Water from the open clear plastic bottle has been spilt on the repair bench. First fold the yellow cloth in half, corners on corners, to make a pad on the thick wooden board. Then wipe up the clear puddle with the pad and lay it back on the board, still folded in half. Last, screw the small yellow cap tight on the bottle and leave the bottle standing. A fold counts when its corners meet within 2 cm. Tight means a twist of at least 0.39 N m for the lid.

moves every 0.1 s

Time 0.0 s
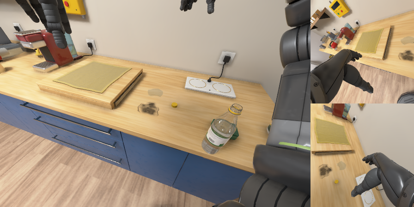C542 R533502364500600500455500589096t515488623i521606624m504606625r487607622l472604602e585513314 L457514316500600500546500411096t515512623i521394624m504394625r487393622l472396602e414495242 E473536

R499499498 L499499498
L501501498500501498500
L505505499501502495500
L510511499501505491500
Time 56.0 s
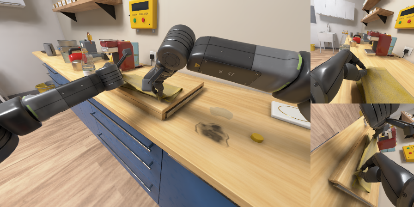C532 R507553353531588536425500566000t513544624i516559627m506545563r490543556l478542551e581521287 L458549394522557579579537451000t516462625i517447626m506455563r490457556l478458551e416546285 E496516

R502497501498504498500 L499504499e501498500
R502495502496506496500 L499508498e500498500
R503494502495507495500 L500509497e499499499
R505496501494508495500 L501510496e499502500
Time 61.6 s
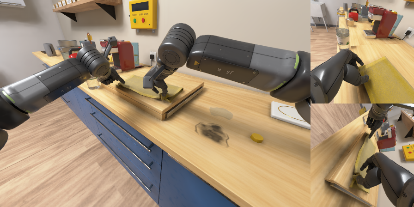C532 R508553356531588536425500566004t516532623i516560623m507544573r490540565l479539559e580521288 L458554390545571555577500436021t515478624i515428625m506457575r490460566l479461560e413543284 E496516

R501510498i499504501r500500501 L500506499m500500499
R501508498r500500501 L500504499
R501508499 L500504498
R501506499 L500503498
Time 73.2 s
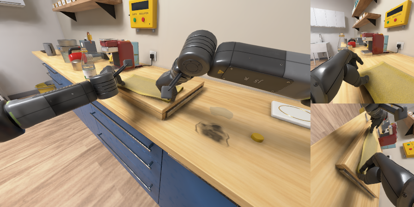C533 R518555349531588535426500567000t515538625i516555626m506543573r490541565l478540558e592522283 L459552389521561576565549443026t515481624i515425625m506456574r490459566l478461560e409545282 E496516

R502485502498509503500t500482500i499517500m500500501r500499501 L501487500496498494500
R501484507497515505500t500481499i499520499 L502487501493497489500
R499483512496521507500t500487499i499514499 L502488503491495484500
R498484515495524509500 L502490504489494482500
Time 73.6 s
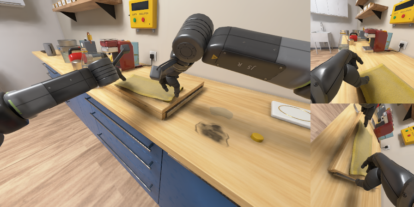C533 R518549353531592523443498582025t515519624i515575625m506543574r490540566l478540559e587519284 L460547390528564571575531442028t515482624i515424625m506456574r490459566l478461560e412542283 E496516

R498485516495526509500 L503491503488494481500
R499485516495525508500t500499500 L503491503488495482500
R499487512496520507500 L502492502491495485500
R499491508498515505500 L501494501494496490500
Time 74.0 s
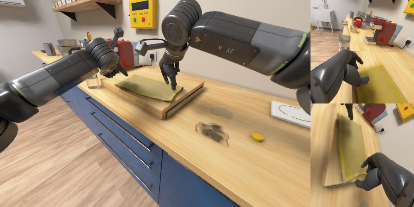C533 R517544358524597507472500596027t515518624i515576625m506543574r490540566l478540559e576516286 L461545391539567564584504445028t515482624i515424625m506456574r490459566l478461560e419539285 E496516

R500495504 L501496499497498495500
R500497501500503501500 L500498499
hold
L500499499500500500500
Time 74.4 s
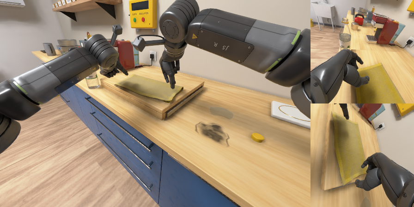C533 R517543359523597505477500597027t515518624i515576625m506543574r490540566l478540559e573516286 L461544391540567563584500446028t515482624i515424625m506456574r490459566l478461560e420539286 E496516

hold
R500500499501503501500 L500500499t500499500
R500503499501509503500 L500502498t501491499i501508499m500500499r500500499l501500499
R499505499502517505500 L500504498t500499500i500501500m500500501r500501500l501500500
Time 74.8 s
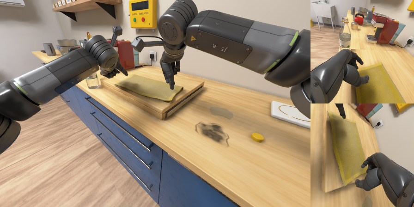C533 R517545359521598505485499599027t515518624i515576625m506543574r490540566l478540559e573516286 L461545391540567563584500446022t516478624i516427625m506456574r490459565l479461559e420539286 E496516

R498507500502523508500 L499507498t500493499i500507499m500501500l500500499
R498508500503526509500 L499508498499499500500t499503501i499498501m500500501l500500501
R498509500502527510500 L500509498
R498509499502527510500 L501508498t500504501
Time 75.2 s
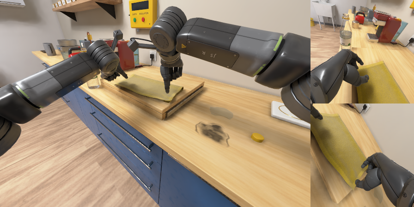C533 R515548359509600502522496597027t515518624i515576625m506543574r490540566l478540559e570516287 L461549391539567563585500447023t515480624i515426625m506456574r490460566l479461560e420541286 E496516

R498509499503528510500 L500508498i500499500
R498509499503528509500 L499508498499500500500
R498509500502527509500 L500508498l500500499
R498509499502522508500 L500509500
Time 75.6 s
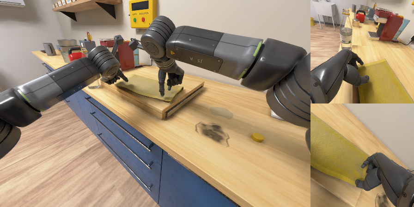C533 R514552359498600504554498584027t515518624i515576625m506543574r490540566l478540559e564517288 L461552390539568562585499447025t515481625i515426625m506456575r490460566l479461560e419542286 E496516

R500510499501515505500 L501510502500499501500
R500511499501508502500 L501510503
R501510499 L502509503
R501506499 L500506502
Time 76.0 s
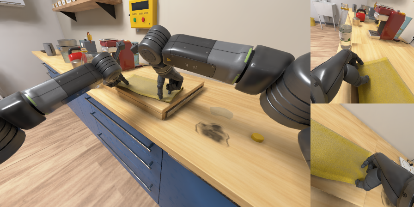C533 R514557360494600506566499575027t515518624i515576625m506543574r490540566l478540559e563519290 L461557392538568562585500448025t515481625i515426625m506456575r490460566l479461559e419544286 E496516

L500502501
hold
Li500499500
hold
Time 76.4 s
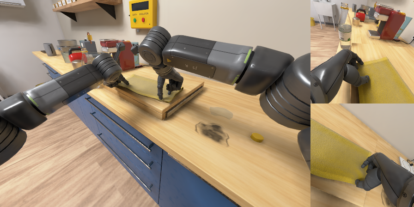C532 R514557360494600507566499575027t515518624i515576625m506543574r490540566l478540559e563520290 L461557393538568562585500448025t516481625i515426625m506456575r490460566l479461559e420545287 E496516

Rt500502500i500498500 Lt499496499i500502500
Rt500505500i500495500 Lt499494499i499504500
Lt499495500
Ri500495500 Lt499496500i500504500
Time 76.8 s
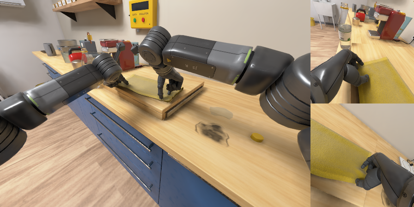C532 R514557360494600507566499575022t516521624i515573625m506543574r490540566l478540559e563520290 L461558393538568562585500448020t516478624i515429625m506456575r490460566l479461559e420545287 E496516

Rt500504500i500495500 Lt499496500i500505500
Ri500495500 Lt499495500
Rt499504500i500494500 Li500505500
Rt499504500i500494500 Lt499495500i500505500
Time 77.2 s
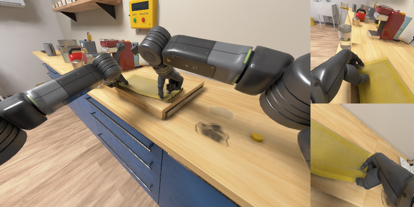C532 R514557360494600507566499575018t516524624i515569626m506543574r490540566l478540559e563520290 L461557393538568562585500448016t516475625i515433626m506456575r490460566l479461559e420545287 E496516

Rt499504500i500494500 Lt499494500i500505500
Rt499504500i500493500 L500500499t499493500i500506500
Rt499504500i500493499 Lt499493499i500506500
Rt499505500i501492499 Lt499492499i500506500
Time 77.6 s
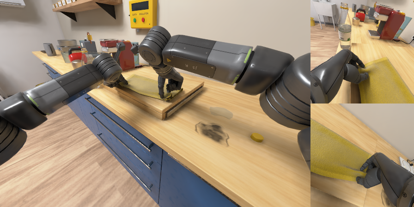C532 R514557360494600507566499575011t516527625i515563626m506543574r490540566l478540559e563520290 L461557393538568562585500448009t516472625i516439626m506456575r490460566l479461559e420545287 E496516

Rt499505500i501492500 Lt499492499i501507500
Rt499505500 Li501507499
Rt499506500i501493500 Lt499497499i501508499
Rt499506500i501491499 Li501507499
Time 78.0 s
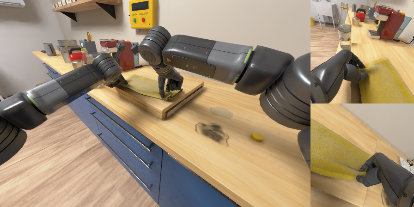C532 R514557360494600507566499575004t516531625i516558627m506543574r490540566l478540559e563520290 L461557393538568562585500448004t516469625i516445626m506456575r490460566l479461559e420545287 E496516

Rt499507499i501491498 L499500499500500500500i501506499
Rt499508499i501496499 Li501506498
Rt500513496i502487496 Li501506498
Rt502530488i506471486m500500497r500501498l501500498
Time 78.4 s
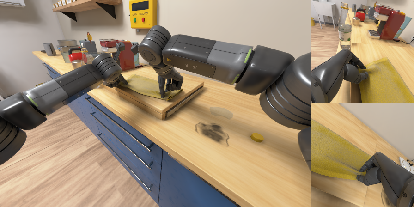C532 R514557360494600507566499575000t516534625i516554626m506543574r490540566l478540559e563519290 L461557393539568562585500447004t516471625i517448626m506456575r490460566l479461559e419545287 E496516

Rt505543476i510457473r500500497 Li500502500
Rt506546473i511455469m500500497l501500497 Lt500480494i502516493m500500498r500499499l500500499
Rm500500497r500500497 Lt502464484i506531482m500500497r500500497l500500497
Rm500500497r500500497l500500498 Lt505453474i510541470m500500497l501500497
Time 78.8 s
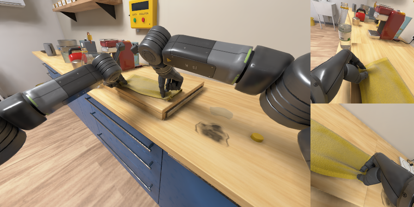C533 R514557360494600507566499575000t516535625i516553626m506544570r490540562l479540556e563519290 L461558393539568562585500447000t517468625i517450625m506456572r490460564l478461557e419545287 E496516

Rm500500497r500500497l500500498 Li509539472m500500497r500500497
Ri511455468m500500497r500500497l500500498 Lt505455475m500500497r500500497l501499498
Rt506545473m500500497l500501498 Li509540471m500500497l500500498
Rm500500497r500501497l500501498 Lt505455475m500500497r500500497l500500498
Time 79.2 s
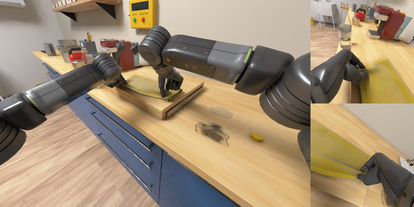C533 R514557360494600507566499575000t516536625i516553626m506544566r491540559l479540554e563520290 L461558393539568562585500448000t517467624i517450625m506456569r491460561l479460555e419545287 E496516

Rm500500497l500501498 Li509541471m500500497r500500497l500500498
Rm500501498l500501498 Lm500500497l500499498
Rm500501498r499501499 Lm500500497r499499498l500499498
R502499500m500501499l500501499 L500496500t505455475i510542470m500500497l500499498
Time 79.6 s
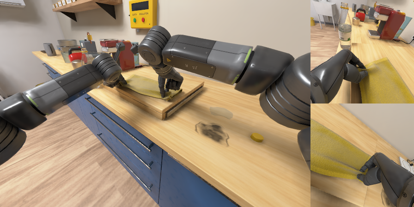C532 R514557360494600507566499575000t516536625i516553626m506544563r490541557l478541552e563520290 L461558393539568562585500448000t517466624i517449625m506456565r490460558l479459553e419545287 E496516

R503493502r499501499 L500491501501501500500r500499499
R506484504499499500500r500502499 L501482501503503499500m500499498r500499499l500499499
R508474506 L501474500505504498500
R509472506500499500500 L501471499505504498500r500499499
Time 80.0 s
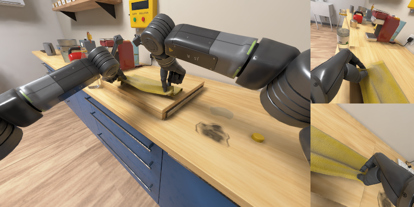C533 R516550362494600506566500575000t516536625i516554626m506545563r490543556l478542551e562518289 L462550393542565563583500444000t516466624i517449625m506455563r490459557l478458551e419543286 E496516

R507477505 L501476500504504499500r500499499
R505485503 L501485500503503500500
R503493501 L500493500r499499499
L500497500501500500500i510543470
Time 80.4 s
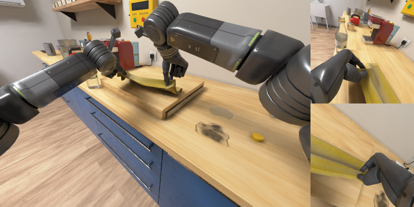C533 R517545364494600506565500576000t516536625i516554626m506545563r490543556l478542551e560516288 L462545393545563564581502442000t517466624i517449625m506455563r490458556l478458551e419541286 E496516

hold
Lt505455474r500499500
Ri511454468 Li510543469
hold
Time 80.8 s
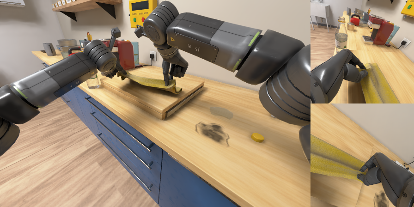C533 R517545364494600506565499576000t516536624i516554626m506545563r490543556l478542551e560516288 L462545393544563564581502442000t517465624i517449625m506455563r490457556l478458551e419541286 E496516

R502498499
R506495501 L503495500501501500500
R511490503500499500500 L507490501502502499500
R520481506 L515481503504504499500
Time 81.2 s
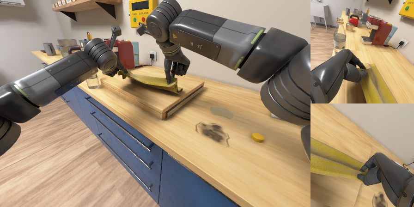C533 R519543364494600506565499576000t516536624i516554626m506545563r490543556l478542551e560516288 L464544394546562564581502441000t517466624i517449625m506455563r490457556l478458551e420541286 E496516

R529472510500499500500 L523473506507505498500
R536468512500499500500 L529468507508506498500
R539468512501498500500 L532468507509507497500
R542474509 L537471506509508497500
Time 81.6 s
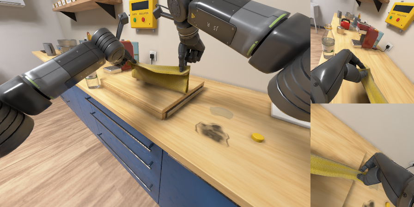C533 R533531370494600506563499578000t517536624i516554626m506545563r490543556l478542551e561513286 L477531397554552566575506434000t517466624i517449625m506455563r490457556l478458551e427537287 E496516

R545481503500499500500 L543477504510509497500
R548491497500498500500 L550484502510509497500
R550497493 L554489500511509497500
R550502491 L557491499511509497500
